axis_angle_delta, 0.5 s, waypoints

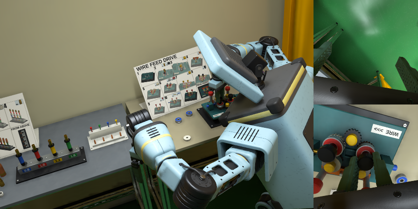R 406 -264 114, 0 0 -100, 23 97 0, 24. L 373 421 248, 0 0 -100, 0 100 0, 110. Base. Camera -249 1123 1118, 51 -67 -54, -84 -53 -14

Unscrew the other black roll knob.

right position: 0.0 0.0 0.1; rotation: 0.00 0.00 1.00 60.1; gripper: 3.9
left position: 0.0 0.0 0.1
base: 0.0 0.0 0.0
